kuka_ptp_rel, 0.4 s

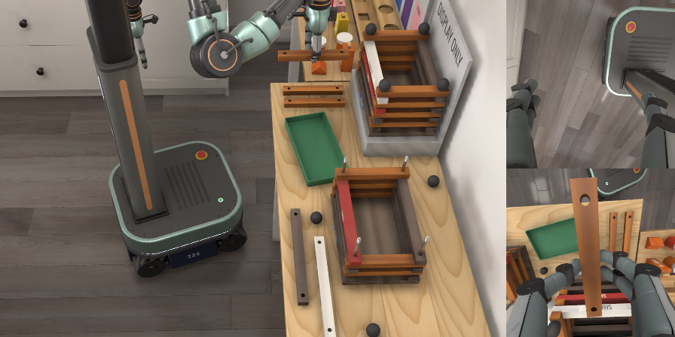R joints -9 39 126 41 -110 -48, 350 -339 1063, 0 0 -100, 33 94 0, 18, tips 0 -18 145, 12 17 147, -12 17 146. L joints -41 8 68 13 -27 84, 0 300 677, 0 0 -100, 0 -100 0, 126, tips 0 75 145, 12 -74 147, -12 -74 147. Torso joints 916. Base. Camera -223 -1403 2044, 23 60 -77, 94 -35 1

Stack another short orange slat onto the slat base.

R: PTP_REL {A1 15.28, A2 -1.47, A3 -15.21, A4 -0.33, A5 -3.87, A6 -9.87}
R: GRIP(2.9)
L: PTP_REL {A1 -0.03, A2 -0.01, A3 -0.02, A4 -0.01, A5 0.08, A6 0.00}
